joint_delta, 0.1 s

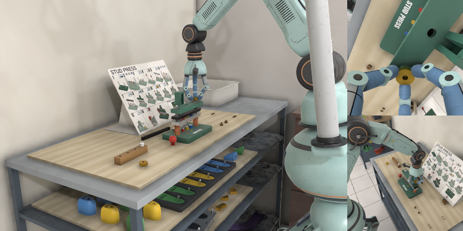R joints 6 18 104 1 48 -9, 455 -51 155, 0 0 -100, 100 4 0, 21, tips 0 -19 146, 16 9 146, -16 9 146. Torso joints 249. Base. Camera -269 1158 441, 55 -80 -25, -83 -56 -3

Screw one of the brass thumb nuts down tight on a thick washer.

R500499500500502755485t500514493i481490490m519489489
